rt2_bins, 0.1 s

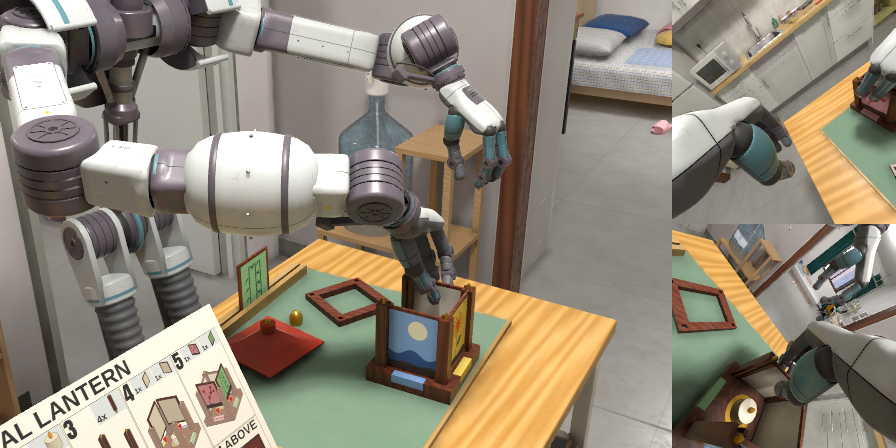R 821 -76 135, 33 13 -94, -22 97 6, 14, tips 21 41 153, 33 75 155, 9 75 155. L 741 180 231, -1 0 -100, -100 0 1, 26, tips 21 -35 153, 33 -81 155, 9 -81 154. Base. Camera 1347 -1025 734, -55 72 -41, 80 60 -1

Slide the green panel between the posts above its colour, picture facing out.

0 128 128 129 128 128 128 224 128 128 128 128 128 128 128 128 128 128 128 128 128 128 128 199 128 128 128 128 128 128 128 128 128 128 128 128
